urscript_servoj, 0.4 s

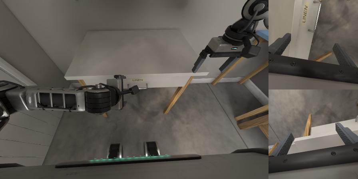R joints 79 70 -69 110 -90 102 -141, 400 -332 912, 0 0 -100, 0 100 0, 110. L joints 59 34 -90 135 16 -86 2, 378 33 813, 65 -25 -72, -74 1 -67, 110. Torso joints 325. Base. Head -3 54. Camera 113 -4 1188, 58 -3 -81, -5 -100 0
servoj([1.3806, 1.2163, -1.2018, 1.9148, -1.5711, 1.7762, -2.4586]) # right
rq_move(0) # right
servoj([1.0242, 0.5876, -1.5652, 2.3476, 0.2831, -1.5041, 0.0382]) # left
rq_move(0) # left
set_torso([0.325])
set_base([0.000, 0.000, 0.0000])
set_head([-0.0505, 0.9495])

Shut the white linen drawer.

servoj([1.0310, 0.5971, -1.5517, 2.3834, 0.3044, -1.5369, 0.0433]) # left
set_head([-0.0519, 0.9489])
